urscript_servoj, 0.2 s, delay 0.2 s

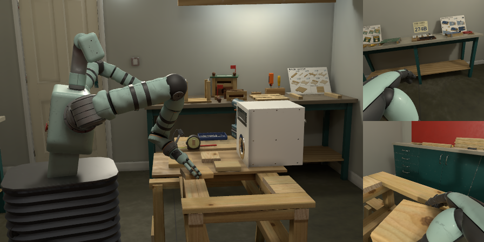R joints 115 34 -124 118 -149 111 5, 482 -180 855, 64 -5 -76, -8 -100 0, 81, tips 13 -3 105, 18 95 101, 3 95 103. L joints -39 128 25 96 -130 132 -21, 332 581 980, -1 62 -79, 100 1 0, 81, tips 13 31 89, 17 -110 90, 3 -111 91. Torso joints 198. Base. Camera 24 -1489 1337, 29 94 -20, 95 -30 -3
servoj([2.0005, 0.5935, -2.1677, 2.0671, -2.6090, 1.9331, 0.0801]) # right
rq_move(0) # right
set_thumb([0.013, -0.003, 0.105]) # right
set_index([0.018, 0.095, 0.101]) # right
set_middle([0.003, 0.095, 0.103]) # right
servoj([-0.6819, 2.2394, 0.4281, 1.6775, -2.2740, 2.3064, -0.3673]) # left
rq_move(0) # left
set_thumb([0.013, 0.031, 0.089]) # left
set_index([0.017, -0.110, 0.090]) # left
set_middle([0.003, -0.111, 0.091]) # left
set_torso([0.198])
set_base([0.000, 0.000, 0.0000])

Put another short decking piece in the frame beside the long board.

servoj([1.9205, 0.6521, -2.2102, 2.0903, -2.5982, 1.9683, 0.1876]) # right
rq_move(32) # right
set_thumb([0.015, 0.037, 0.103]) # right
set_index([0.017, 0.069, 0.106]) # right
set_middle([0.004, 0.077, 0.105]) # right
servoj([-0.6831, 2.2385, 0.4284, 1.6767, -2.2740, 2.3047, -0.3673]) # left
set_base([0.000, 0.000, 0.0001])
